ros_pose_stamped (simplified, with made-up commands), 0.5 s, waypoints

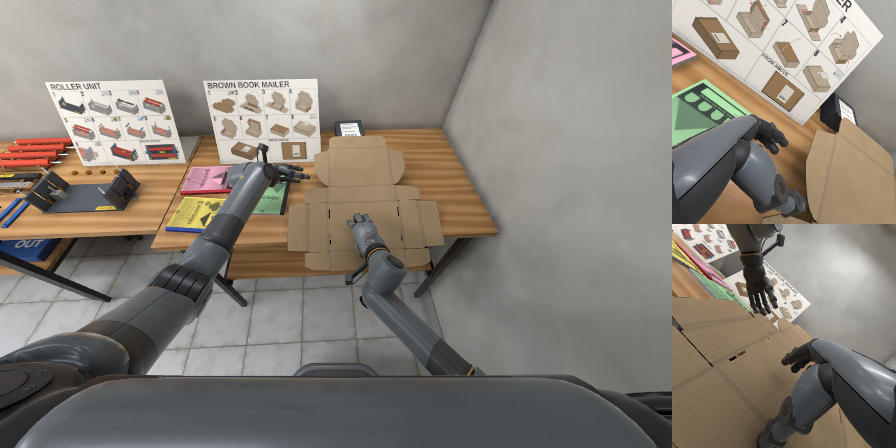R 520 -69 24, 47 4 -88, 85 25 46, 95, tips 17 -9 123, 29 102 125, 6 102 125, -18 102 121. L 748 120 85, 20 -90 -39, -79 -38 47, 69, tips 17 -4 124, 27 -90 125, 6 -90 125, -16 -90 121. Base. Head 0 54. Camera 123 0 647, 59 0 -81, 0 -100 0
right_pose: {position: {x: 0.5201, y: -0.0690, z: 0.0237}, orientation: {x: 0.592, y: 0.769, z: 0.164, w: 0.178}}
right_gripper: {position: 0.0946}
right_thumb: {thumb_x: 0.0166, thumb_y: -0.0091, thumb_z: 0.1230}
right_index: {index_x: 0.0287, index_y: 0.1022, index_z: 0.1246}
right_middle: {middle_x: 0.0056, middle_y: 0.1019, middle_z: 0.1246}
right_ring: {ring_x: -0.0175, ring_y: 0.1020, ring_z: 0.1213}
left_pose: {position: {x: 0.7476, y: 0.1195, z: 0.0848}, orientation: {x: 0.765, y: -0.328, z: 0.326, w: 0.448}}
left_gripper: {position: 0.0695}
left_thumb: {thumb_x: 0.0168, thumb_y: -0.0036, thumb_z: 0.1239}
left_index: {index_x: 0.0275, index_y: -0.0896, index_z: 0.1245}
left_middle: {middle_x: 0.0056, middle_y: -0.0896, middle_z: 0.1248}
left_ring: {ring_x: -0.0164, ring_y: -0.0900, ring_z: 0.1211}
base: {forward: 0.0000, left: 0.0000, turn_left: 0.000}
head: {pan: -0.001, tilt: 0.944}

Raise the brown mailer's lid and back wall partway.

right_pose: {position: {x: 0.5207, y: -0.0694, z: 0.0226}, orientation: {x: 0.588, y: 0.765, z: 0.176, w: 0.194}}
right_gripper: {position: 0.0939}
right_thumb: {thumb_x: 0.0178, thumb_y: -0.0071, thumb_z: 0.1239}
right_index: {index_x: 0.0284, index_y: 0.1022, index_z: 0.1246}
right_middle: {middle_x: 0.0056, middle_y: 0.1016, middle_z: 0.1242}
right_ring: {ring_x: -0.0174, ring_y: 0.1017, ring_z: 0.1215}
left_pose: {position: {x: 0.7576, y: 0.0637, z: 0.0739}, orientation: {x: 0.765, y: -0.325, z: 0.327, w: 0.449}}
left_gripper: {position: 0.0694}
left_thumb: {thumb_x: 0.0169, thumb_y: -0.0037, thumb_z: 0.1239}
left_index: {index_x: 0.0271, index_y: -0.0895, index_z: 0.1255}
left_middle: {middle_x: 0.0056, middle_y: -0.0897, middle_z: 0.1248}
left_ring: {ring_x: -0.0162, ring_y: -0.0902, ring_z: 0.1211}
base: {forward: -0.0002, left: 0.0000, turn_left: 0.000}
